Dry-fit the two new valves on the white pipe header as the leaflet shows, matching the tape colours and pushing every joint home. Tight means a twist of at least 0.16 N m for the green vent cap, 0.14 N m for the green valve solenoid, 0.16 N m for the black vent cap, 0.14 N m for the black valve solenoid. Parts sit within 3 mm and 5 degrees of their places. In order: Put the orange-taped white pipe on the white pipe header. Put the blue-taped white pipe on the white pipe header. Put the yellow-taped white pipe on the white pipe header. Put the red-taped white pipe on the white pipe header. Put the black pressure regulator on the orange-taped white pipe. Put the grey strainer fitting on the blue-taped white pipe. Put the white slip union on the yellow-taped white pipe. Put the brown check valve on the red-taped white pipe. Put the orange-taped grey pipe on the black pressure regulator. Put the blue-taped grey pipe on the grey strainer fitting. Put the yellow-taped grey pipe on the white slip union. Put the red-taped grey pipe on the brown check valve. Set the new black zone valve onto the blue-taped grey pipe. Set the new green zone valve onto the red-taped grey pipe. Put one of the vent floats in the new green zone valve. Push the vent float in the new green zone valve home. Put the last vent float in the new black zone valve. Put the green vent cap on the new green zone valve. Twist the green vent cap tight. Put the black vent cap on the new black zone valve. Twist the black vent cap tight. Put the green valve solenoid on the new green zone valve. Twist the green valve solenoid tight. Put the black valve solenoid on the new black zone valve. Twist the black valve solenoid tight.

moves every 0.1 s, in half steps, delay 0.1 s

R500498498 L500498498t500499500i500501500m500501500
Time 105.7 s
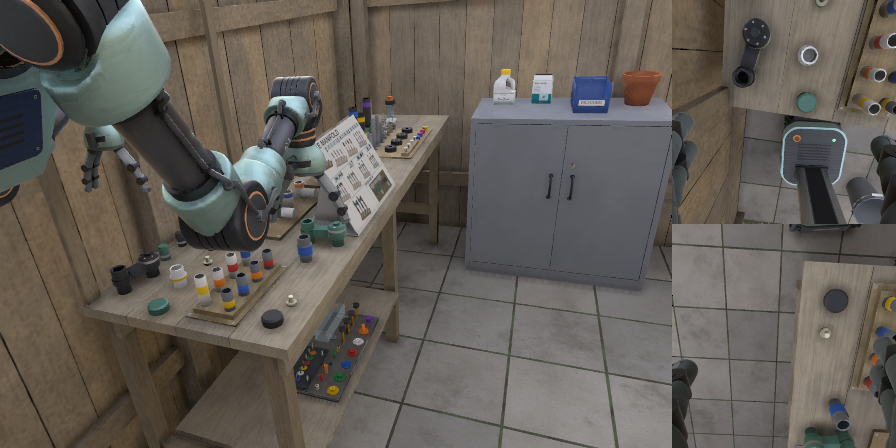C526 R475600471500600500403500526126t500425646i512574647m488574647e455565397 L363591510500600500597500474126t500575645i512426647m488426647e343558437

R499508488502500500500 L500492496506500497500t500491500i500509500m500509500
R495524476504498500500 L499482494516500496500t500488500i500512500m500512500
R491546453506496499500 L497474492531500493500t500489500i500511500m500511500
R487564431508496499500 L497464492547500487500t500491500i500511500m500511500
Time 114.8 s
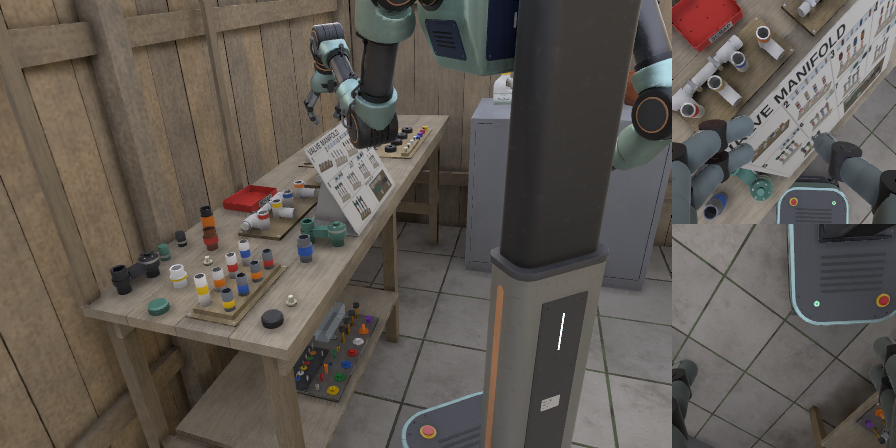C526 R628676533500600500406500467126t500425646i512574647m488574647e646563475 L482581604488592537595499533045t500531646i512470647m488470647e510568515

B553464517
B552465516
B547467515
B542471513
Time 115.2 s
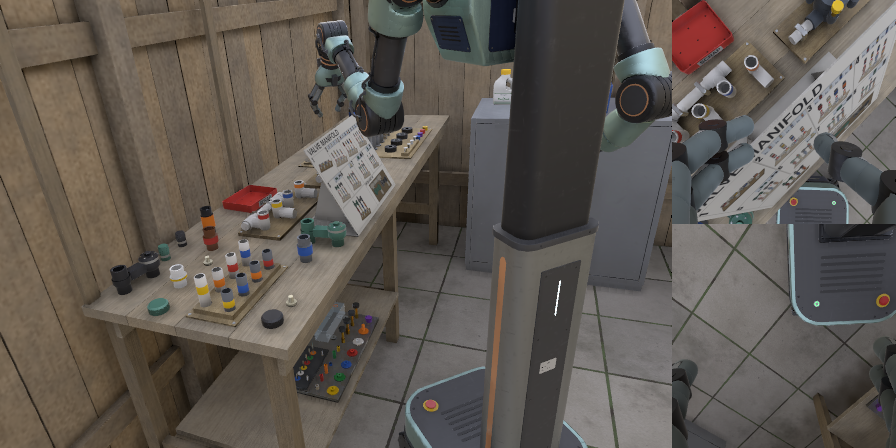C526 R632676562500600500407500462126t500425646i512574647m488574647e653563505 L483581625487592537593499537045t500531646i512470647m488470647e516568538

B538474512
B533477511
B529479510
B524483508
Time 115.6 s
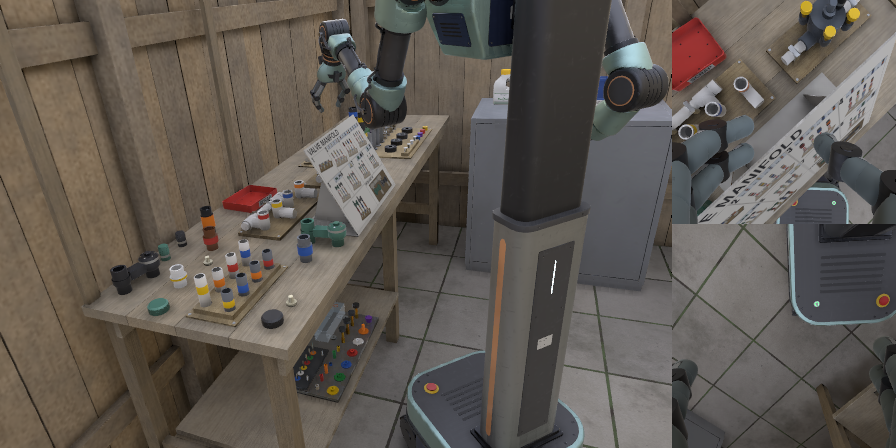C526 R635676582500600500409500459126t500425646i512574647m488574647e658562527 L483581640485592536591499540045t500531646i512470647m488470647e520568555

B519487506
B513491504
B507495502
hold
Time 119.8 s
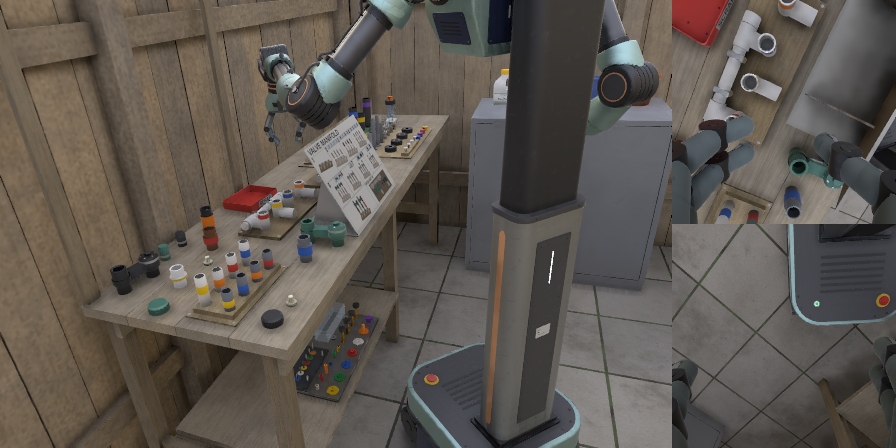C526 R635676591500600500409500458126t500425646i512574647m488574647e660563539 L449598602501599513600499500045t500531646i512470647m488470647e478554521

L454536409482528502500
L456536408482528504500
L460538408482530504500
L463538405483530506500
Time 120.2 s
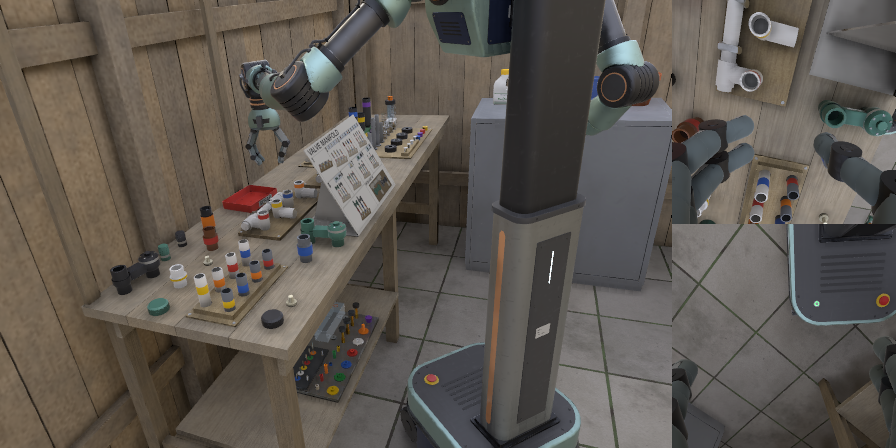C526 R635676591500600500409500458126t500425646i512574647m488574647e660563539 L438606582501600501598499479045t500531646i512470647m488470647e473546511

L465538403483528506500
L467536401483528508500
L471536405483528508500
L473538400483530508500
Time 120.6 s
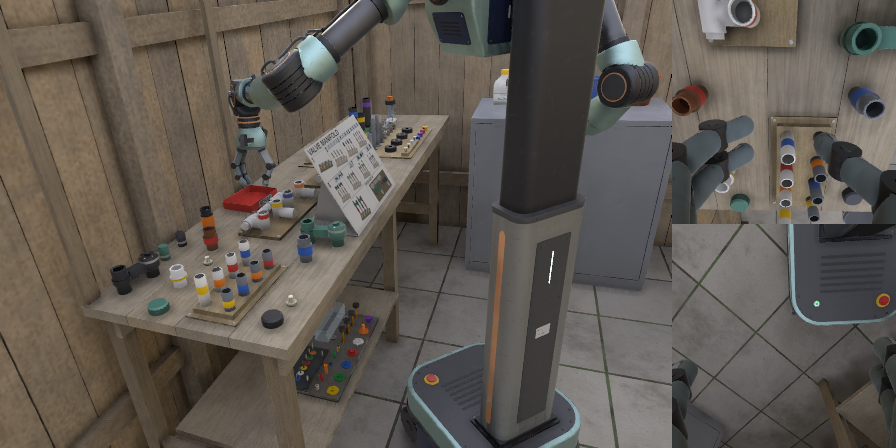C526 R635676591500600500409500458126t500425646i512574647m488574647e660563539 L429615562495599489591500459045t500531646i512470647m488470647e471539502

L475536402485528510500
L477536400487526509500
L479536402487524509500
L479538398487524509500
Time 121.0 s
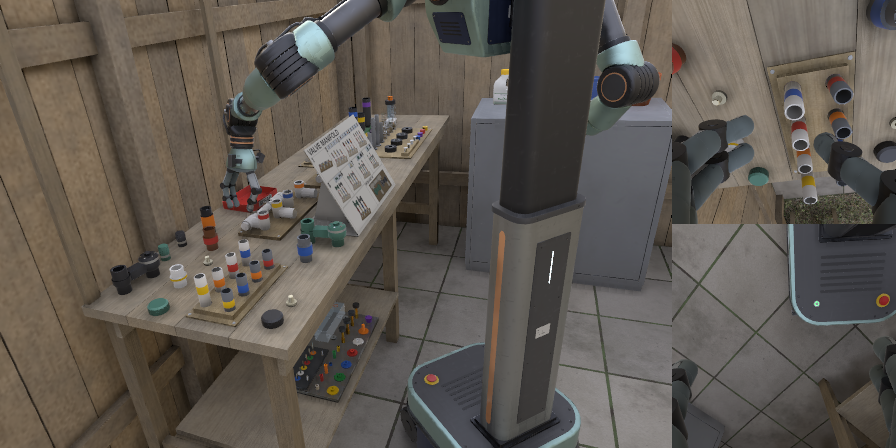C526 R635676591500600500409500458126t500425646i512574647m488574647e660563539 L423623541486597480581500441045t500531646i512470647m488470647e470530494

L477536402489522509500
L477536400491522509500
L479540404491520509500
L482544413493516509500
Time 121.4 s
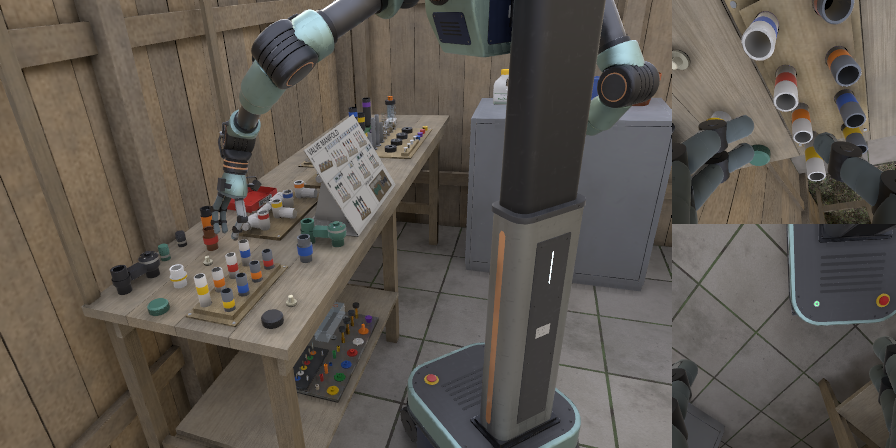C526 R635676591500600500409500458126t500425646i512574647m488574647e660563539 L417632520475594476570500428045t500531646i512470647m488470647e471525488

L489544439495512507500
L495536468496508504500
L499520492498504502500
hold
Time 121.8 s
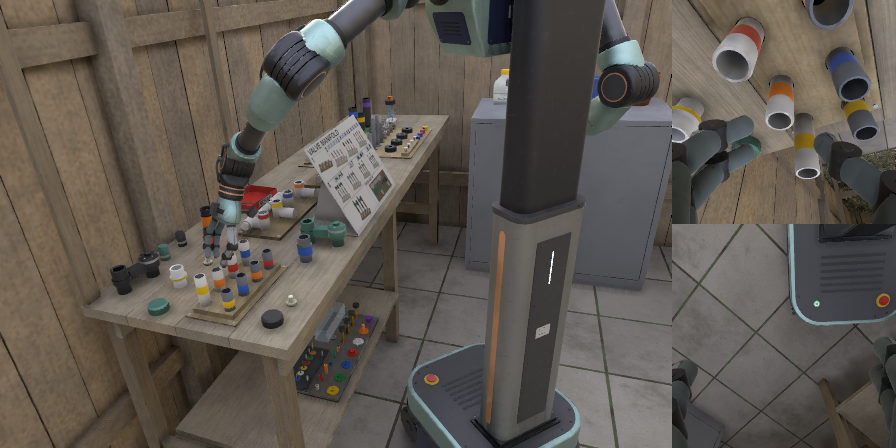C526 R635676591500600500409500458126t500425646i512574647m488574647e660563539 L413641506469592475563500422045t500531646i512470647m488470647e476532486

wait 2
L502498500
hold
L502498502
hold
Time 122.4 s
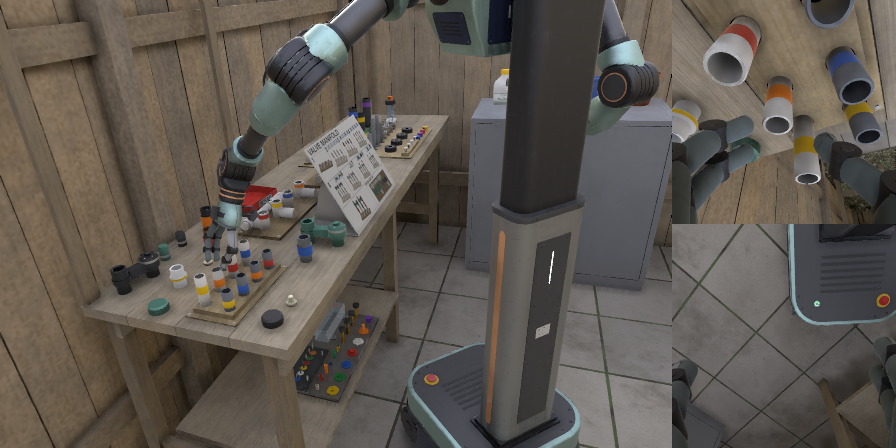C526 R635676591500600500409500458126t500425646i512574647m488574647e660563539 L413642506468591475562500422045t500531646i512470647m488470647e477533486

hold
hold
L500522500500500502500t500494500i500505500m500505500
L498546498
L500552500i500505500m500505500
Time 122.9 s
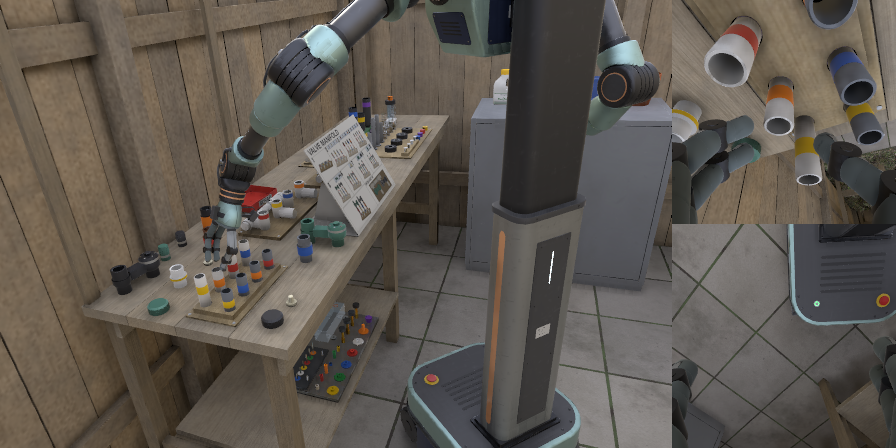C526 R635676591500600500409500458126t500425646i512574647m488574647e660563539 L413643506468591475562500422043t500530646i512470647m488470647e478536486

L500542500t500494500i500505500m500505500
L502526502t500494500i500505500m500505500
L502514502i500505500m500505500
Lt500494500i500505500m500505500
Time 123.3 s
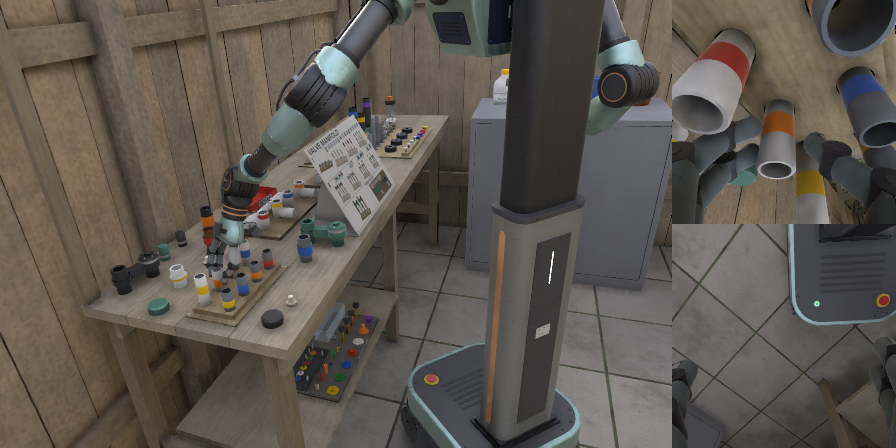C526 R635676591500600500409500458126t500425646i512574647m488574647e660563539 L412653506468591475562500422029t500523646i512477647m488477647e483546492

Lt500495500i500505500m500505500
Lt500494500i500505500m500502500
Lt500500499i500505500m500500499
Li500505500m500500499
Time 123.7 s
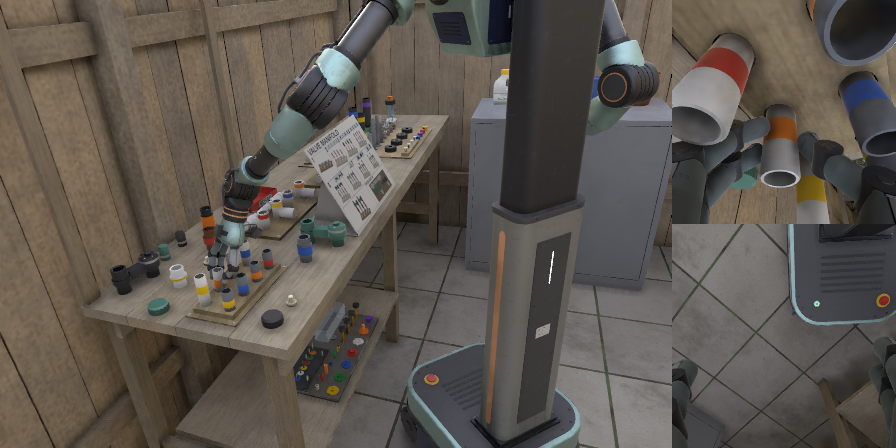C526 R635676591500600500409500458126t500425646i512574647m488574647e660563539 L413654506468591475562500422020t500518646i512482647m488479647e484547492

Lt500491497i500505498m500508498
Lt500477490i500513494m500517494
Lt500471486i500518491m500522492
Li500518492
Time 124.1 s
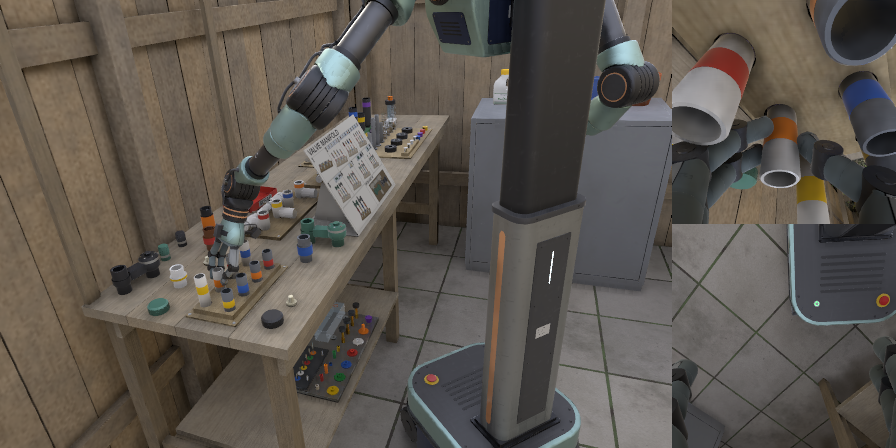C526 R635676591500600500409500458126t500425646i512574647m488574647e660563539 L413654506468591475562500422018t500517645i512484646m488480646e484547492

Lt500475488i500519492
L502494500
L500480500m500523491
L498460504500504500500t500476488
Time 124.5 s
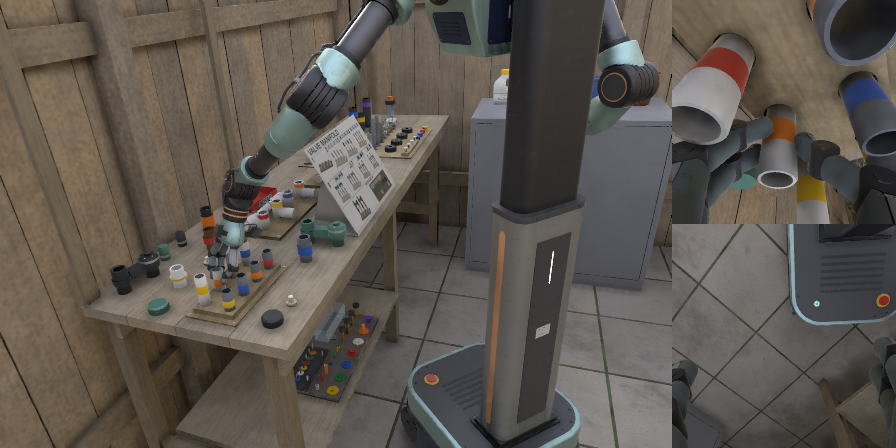C526 R635676591500600500409500458126t500425646i512574647m488574647e660563539 L413653506468591475562500422016t500515645i512484646m488480647e483547492

L488440523500516500500
L479430549500530500500
L470436576500544500500
L468452592500550500500
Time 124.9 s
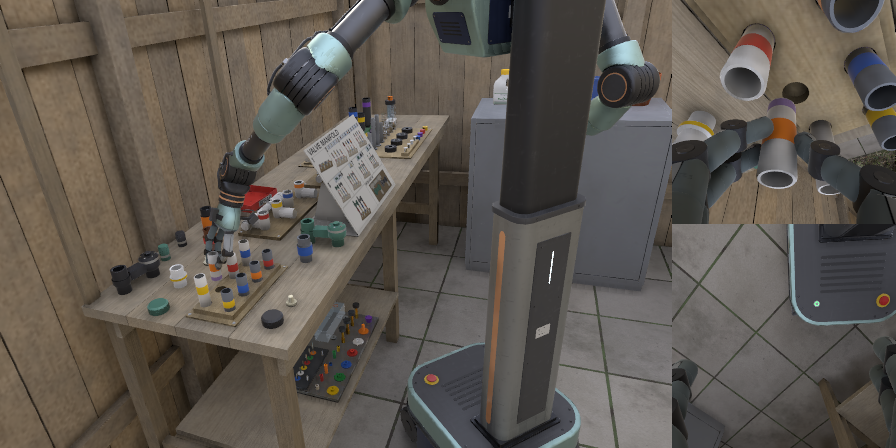C526 R635676591500600500409500458126t500425646i512574647m488574647e660563539 L410642511465591479553500415016t500515645i512484646m488480647e478536488

L475464605500552500500
L486472608500554500500
L498482611500556500500
L508488612500554500500
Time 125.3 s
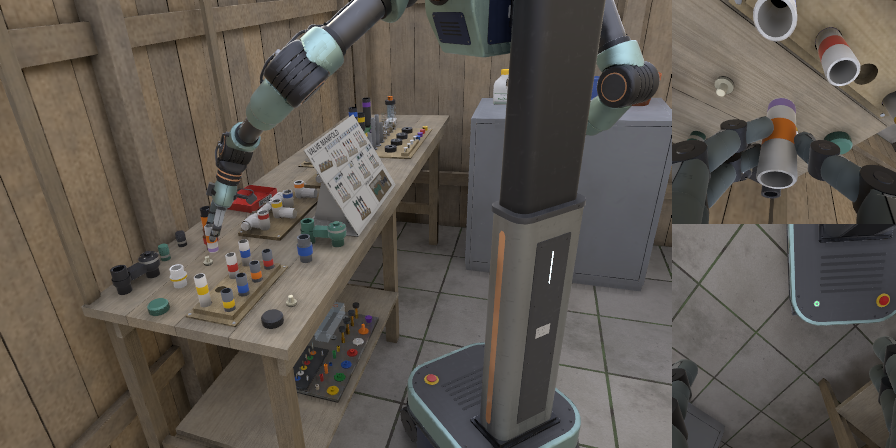C526 R635676591500600500409500458126t500425646i512574647m488574647e660563539 L405635532460591493518500402016t500515645i512484646m488480647e475535491

L516492609500550500500
L518494613500552500500
L520496610500548500500
L520496612502546500500
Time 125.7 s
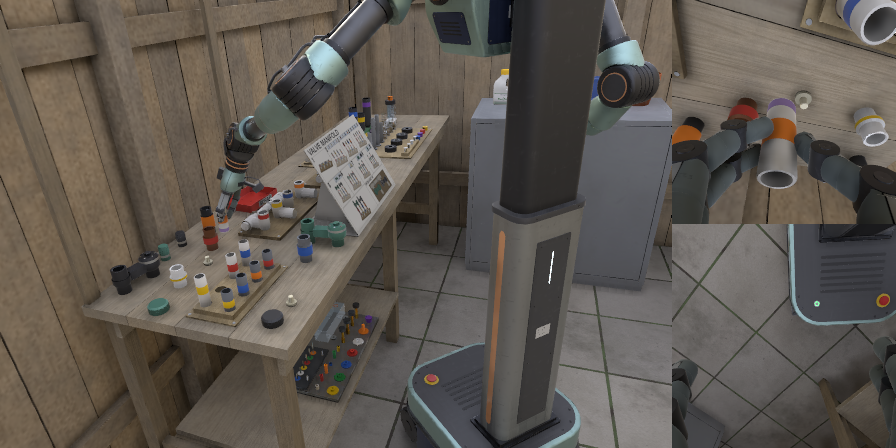C526 R635676591500600500409500458126t500425646i512574647m488574647e660563539 L408633556460591508480500402016t500515645i512484646m488480647e477544497

L522494610502544502500
L524494608500540502500
L530492609500536500500
L534492607500530500500
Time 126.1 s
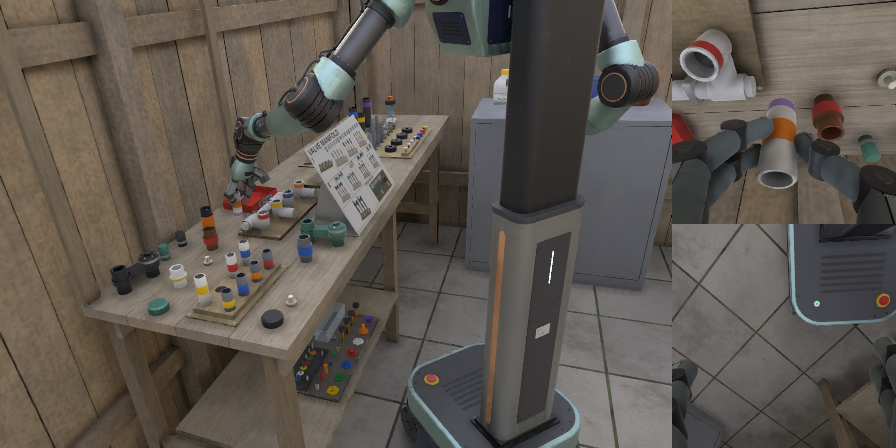C526 R635676591500600500409500458126t500425646i512574647m488574647e660563539 L413632580465591521450500414016t500515645i512484646m488480647e481554509

L538490608500528500500
L542490604500524500500
L547488601500520500500
L551486599500514500500
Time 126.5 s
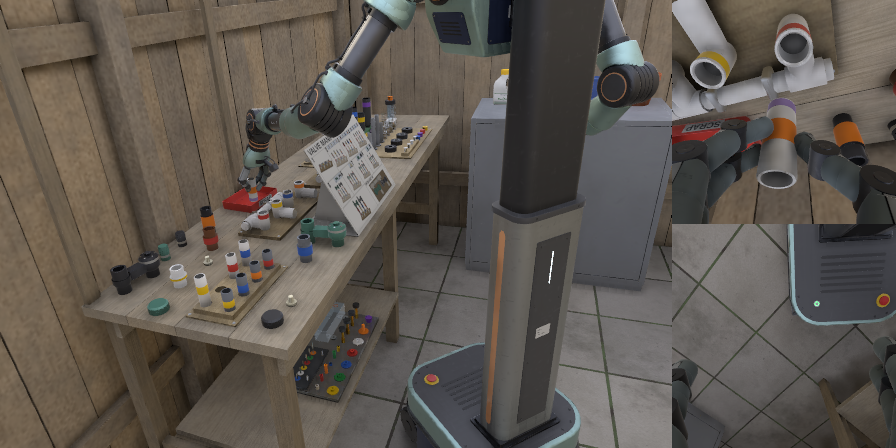C526 R635676591500600500409500458126t500425646i512574647m488574647e660563539 L421631603470591528433500426016t500515645i512484646m488480647e486561525

L557484598500512500500
L561484596500508502500
L565484594500504502500
L562484584500502500500
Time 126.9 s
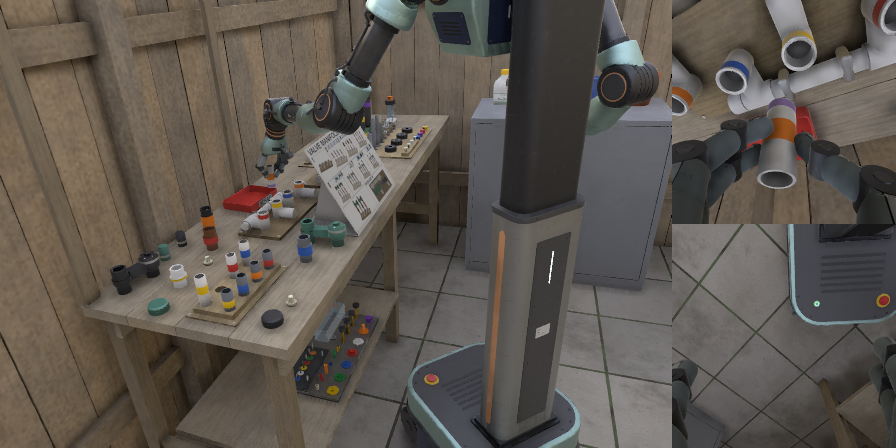C526 R635676591500600500409500458126t500425646i512574647m488574647e660563539 L433629624472591530426500432016t500515645i512484646m488480647e493566541

L549486565
L535490540
L518494518t500477489i500519491m500524490
hold
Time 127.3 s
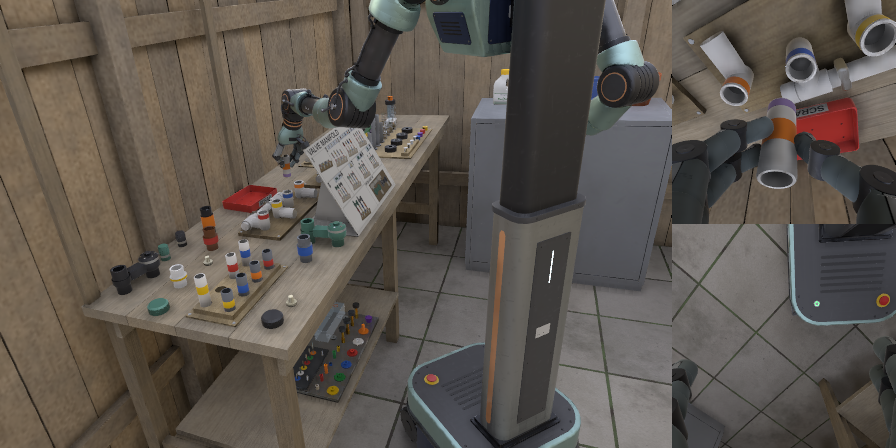C526 R635676591500600500409500458126t500425646i512574647m488574647e660563539 L444626638473591530426500433016t500515645i512484646m488480647e501567552

hold
hold
hold
hold
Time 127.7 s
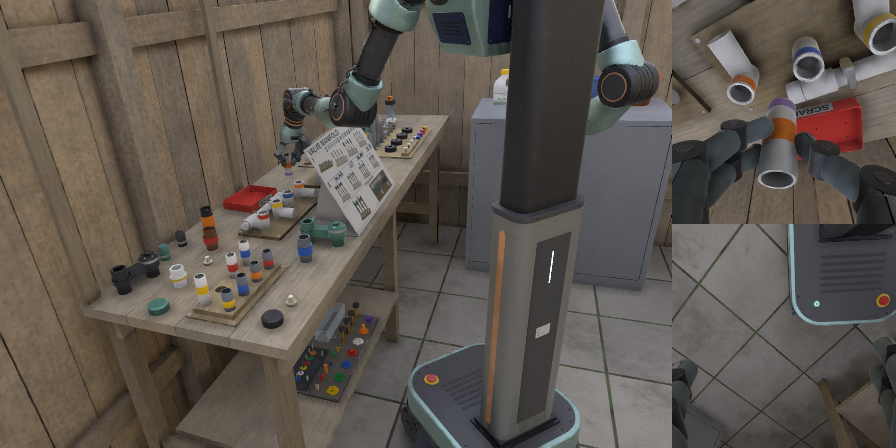C526 R635676591500600500409500458126t500425646i512574647m488574647e660563539 L444626638473591530426500433016t500515645i512484646m488480646e501567553

B504498498
B513492494
B523486491
B526483490
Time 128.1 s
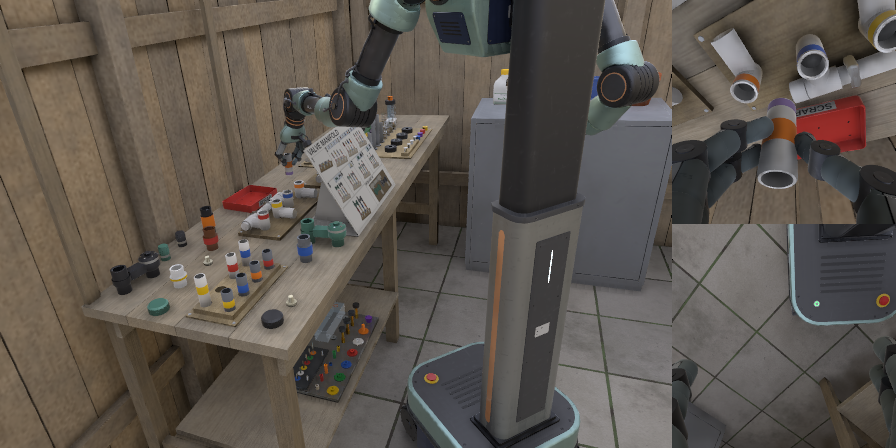C526 R636675592500600500409500458126t500425646i512574647m488574647e660563541 L445626641473591531425500434016t500515645i512484646m488480646e501567556

B519488492
hold
hold
hold
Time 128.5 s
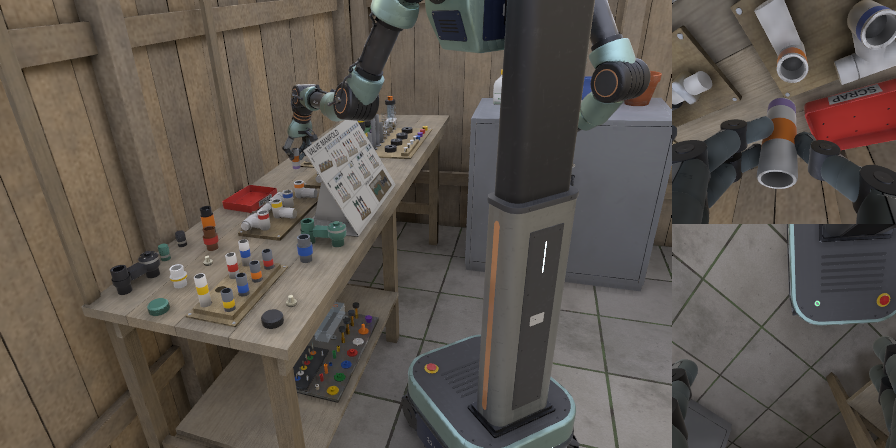C526 R639676604500600499408499460126t500425646i512574647m488574647e661563549 L449627657473592530424499435016t500515645i512484646m488480646e503567567

hold
hold
hold
hold
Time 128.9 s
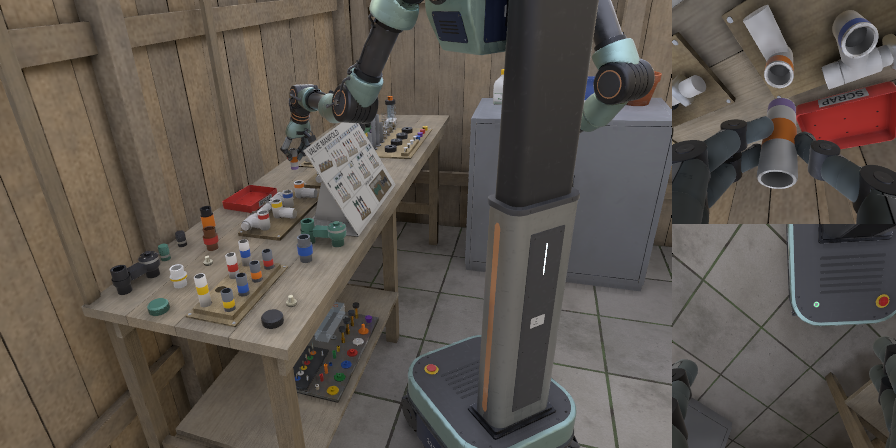C526 R638675600500600501408500460126t500425646i512574647m488574647e661562548 L448626652474591531424500435016t500515645i512484646m488480646e503567566

hold
hold
hold
R500498498 L499508496500500498500
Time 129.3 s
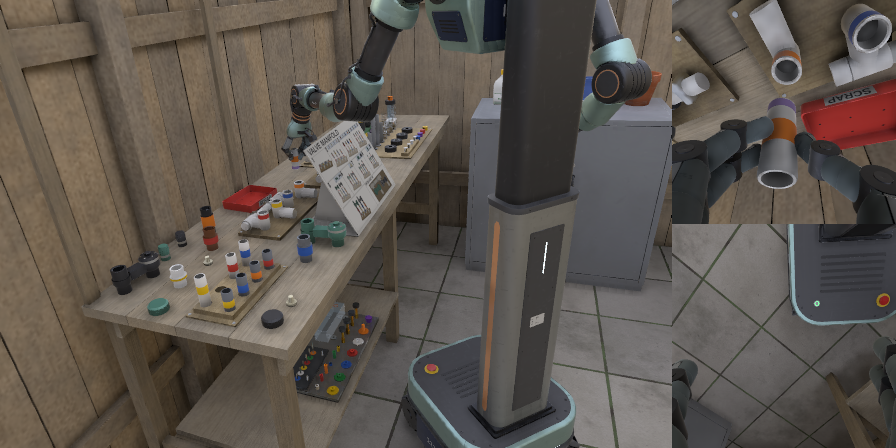C526 R638676602500600500408500460126t500425646i512574647m488574647e661563548 L449626654474591531424500435016t500515645i512484646m488480646e503567566

L500518500497500494500
L500524500497500494500
R502500500 L500522498499498494500
L499514496499498496500
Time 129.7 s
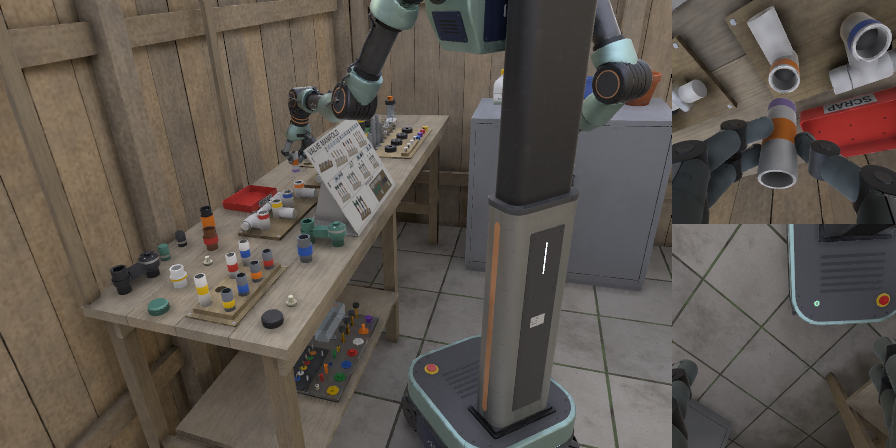C526 R638676601500600500408500460126t500425646i512574647m488574647e661563548 L448630653476593530424501435016t500515645i512484646m488480646e502566568

hold
hold
hold
L507510495
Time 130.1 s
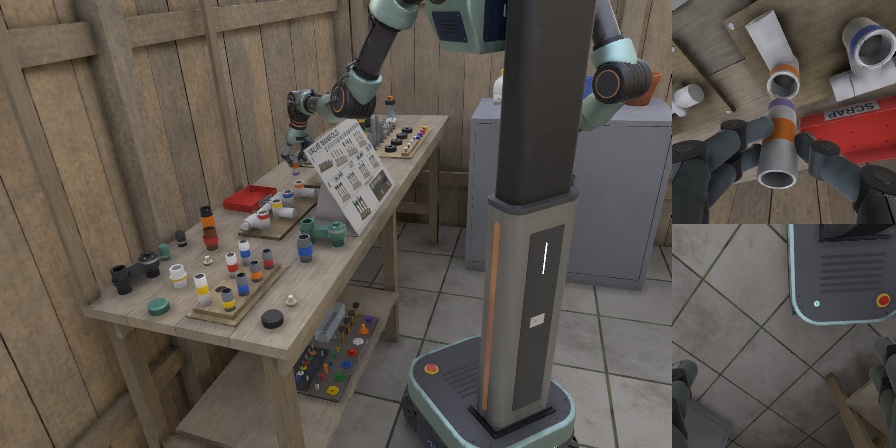C526 R638676601500600500408500460126t500425646i512574647m488574647e661563548 L448632653478593529424502435016t500515645i512484646m488480646e502565569

L511522490498500502500
L511528490t500478490m500524489
L505524495
L502518498
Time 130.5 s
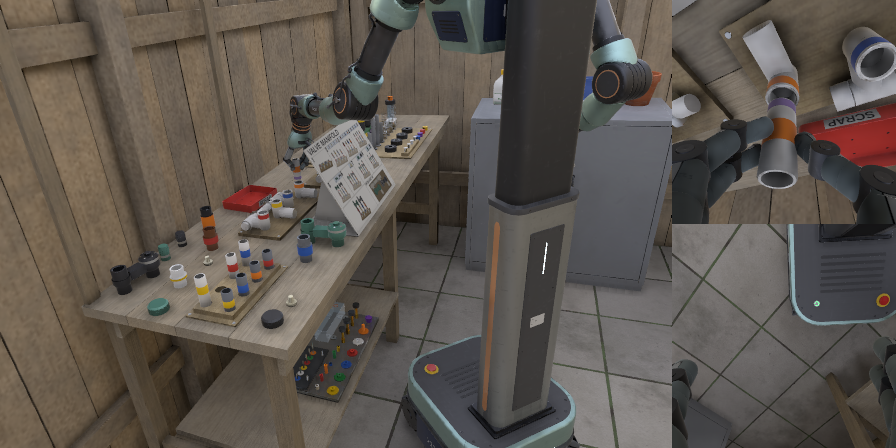C526 R638676601500600500408500460126t500425646i512574647m488574647e661563548 L450636652477593528424501435016t500515645i512484646m488480646e503566568

L500514500
L502518500
L502524500
L502532500
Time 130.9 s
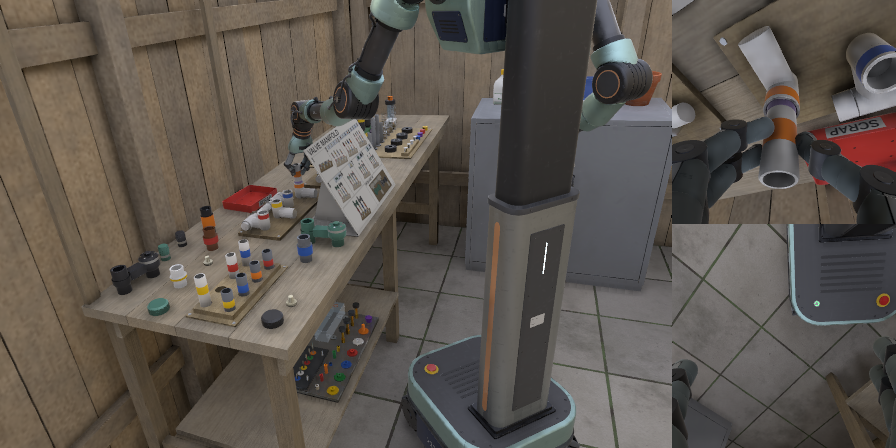C526 R638676601500600500408500460126t500425646i512574647m488574647e661563548 L450640652477593528424501435016t500516645i512485646m488480646e503566570

L502536500
L500544498t500474487i500518493m500521493
L500562498t500471484i500521491m500523491
L500562498t500468482i500523490m500526490
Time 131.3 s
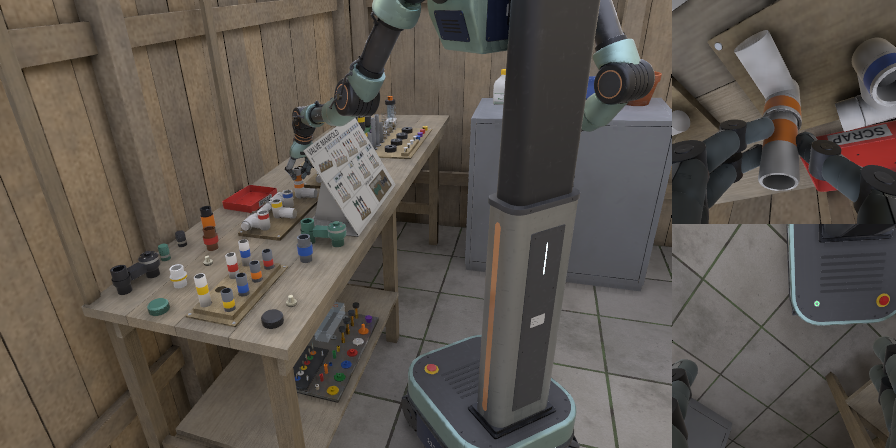C526 R639676601499600500408500460126t500425646i512574647m488574647e661563548 L450644652476592530424501435016t500516645i512484645m488481646e503564572

L500556498t500466480i500526488m500528488
L500536498
L500514498
L500506500t500467481
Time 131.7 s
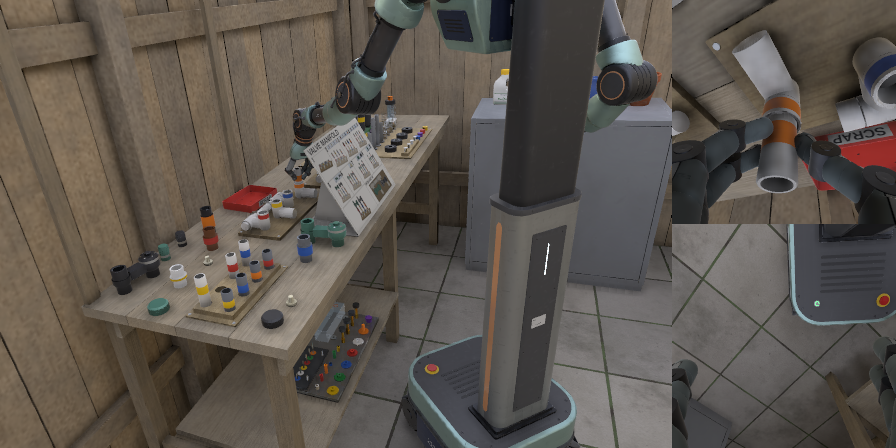C526 R639676600499600500408500460126t500425646i512574647m488574647e661563549 L450644652475592531424501435016t500515644i512484646m488480645e503564573

L500504500
L500502500
hold
L500504502
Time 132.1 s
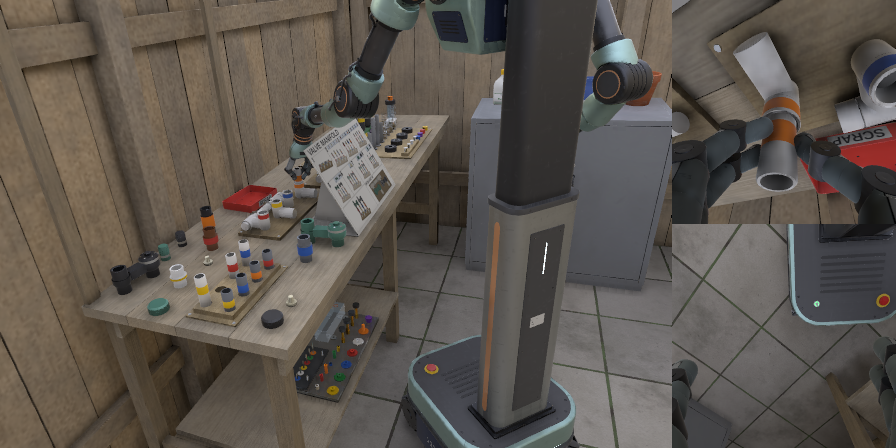C526 R638676601500600500408500460126t500425646i512574647m488574647e661563548 L450644652477593529424501435016t500515644i512484646m488480646e503565571

hold
L500502502
L502496500
L504488497
hold
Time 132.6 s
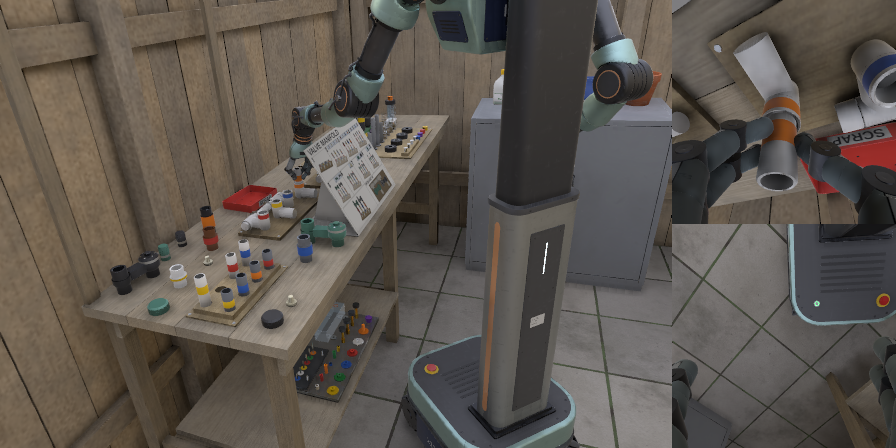C526 R638676601500600500408500460126t500425646i512574647m488574647e661563548 L450644652477593529424501435016t500515644i512484646m488480646e503565571

hold
hold
L502492498t500474486i500520491m500523491
L502494500t500491497i500507498m500508498
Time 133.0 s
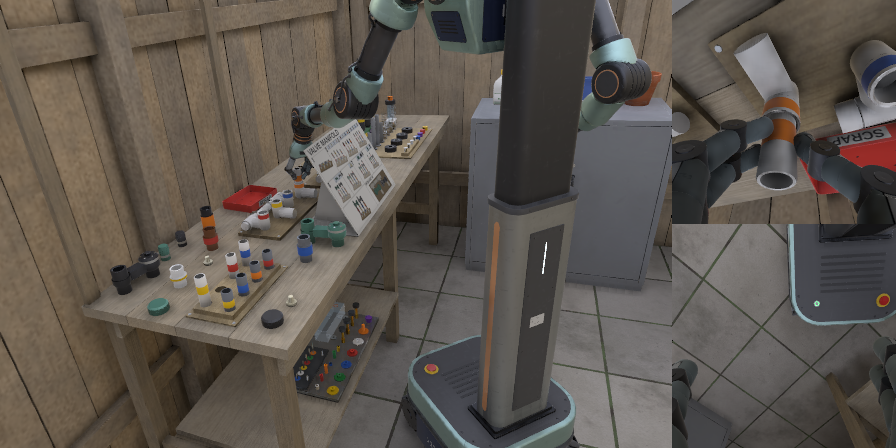C526 R638676601500600500408500460126t500425646i512574647m488574647e661563548 L450644652477593528424501435016t500515644i512484646m488480646e504566570

Lt500501500i500499500m500499500
L502490500t500502500i500498500m500498500
L502480500t500503500i500496500m500497500
L501464496t500503500i500496500m500497500
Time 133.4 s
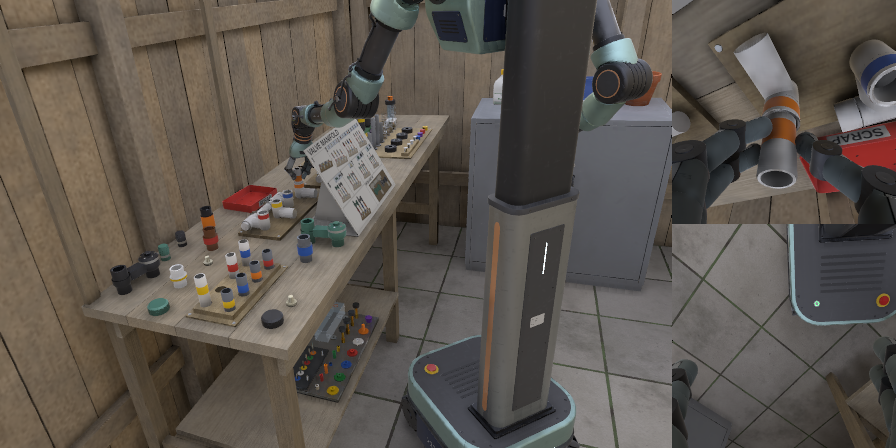C526 R638676601500600500408500460126t500425646i512574647m488574647e661563548 L450643652477593528424501435020t500517645i512483647m488478647e504566570

L496440484500490498500t500513500i500487500m500490500
L490422469500480500500t500513500m500493500
L474434441500470500500t500510500i500492500m500496500
L464466416500462500500i500497500
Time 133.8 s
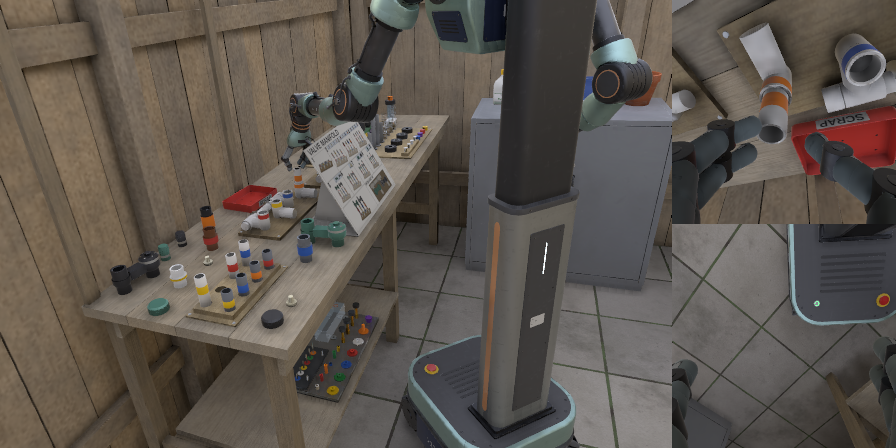C526 R638676601500600500408500460126t500425646i512574647m488574647e661563548 L448631649475593527429501429039t500527645i512473647m488471647e503567565

L456488401500454500500
L456500401500450500500
L456504403498448502500
L458504401498446502500
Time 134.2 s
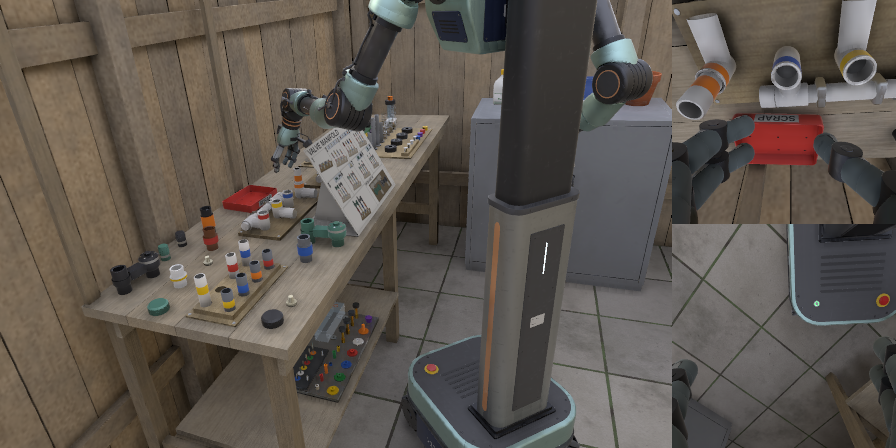C526 R638676601500600500408500460126t500425646i512574647m488574647e661563548 L439627630468593518455502411044t500531645i512470647m488470647e497567551

L460502399500444502500
L463502396500440502500
L470504397500440502500
L475504396498438502500
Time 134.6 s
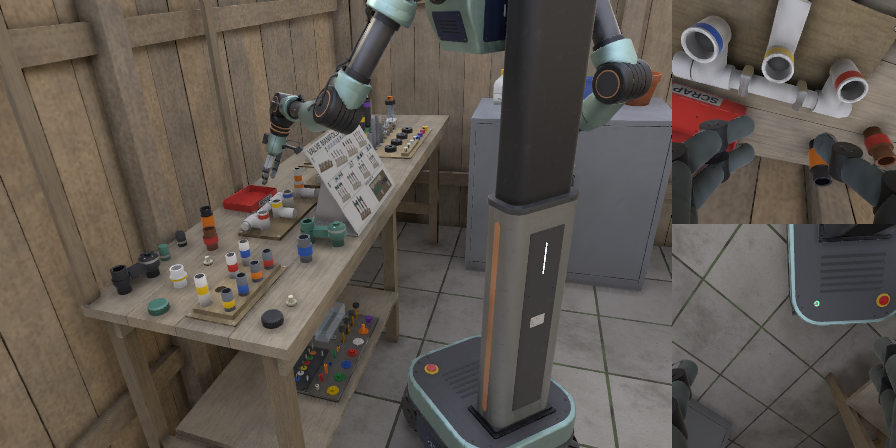C526 R638676601500600500408500460126t500425646i512574647m488574647e661563548 L430628609462592503494501400044t500531645i512470647m488470647e491564539

L479504394498438500500
L485502395498440500500
L489504394498442502500
L495504392498442502500
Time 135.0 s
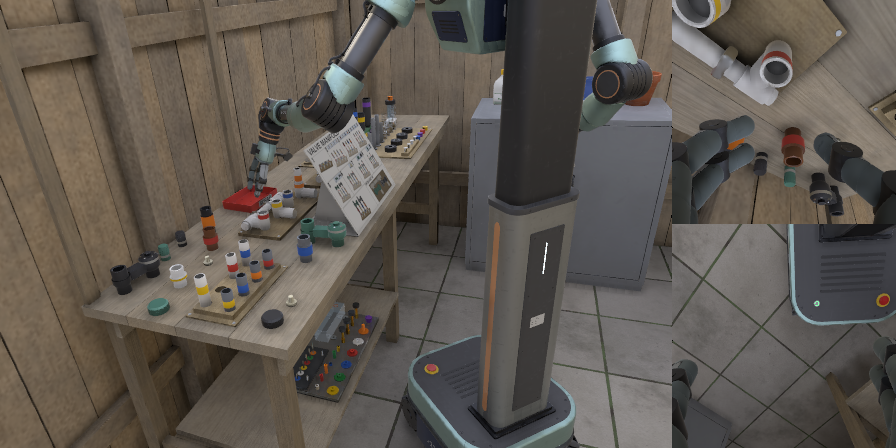C526 R638676601500600500408500460126t500425646i512574647m488574647e661563548 L424629586464592486538500407044t500531645i512470647m488470647e486559529

L499502391500442500500
L503502391500444500500
L506502394498450500500
L507504392498452500500
